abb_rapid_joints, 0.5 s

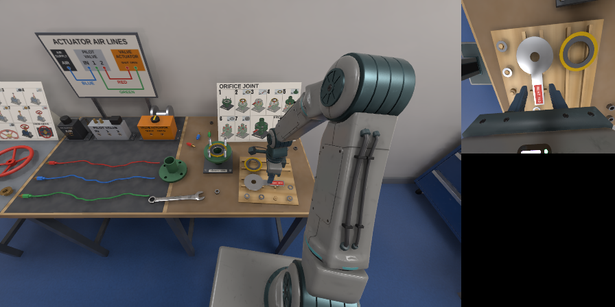R joints 2 32 12 120 -13 29 -74, 485 65 72, 0 0 -100, 100 8 0, 44. Torso joints 533. Base. Camera 1 161 740, 65 10 -75, 14 -99 0
MoveAbsJ [1.6,32.1,12.3,120.4,-13.4,28.7,-74.3], vmax, fine, tool0;
g_MoveTo 43.9;
Set_torso [533.4];
Set_base [0.0,0.0,0.0];

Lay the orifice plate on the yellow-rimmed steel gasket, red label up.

MoveAbsJ [1.5,33.6,11.5,120.8,-14.4,26.7,-74.3], vmax, fine, tool0;
Set_base [-0.1,0.0,0.0];
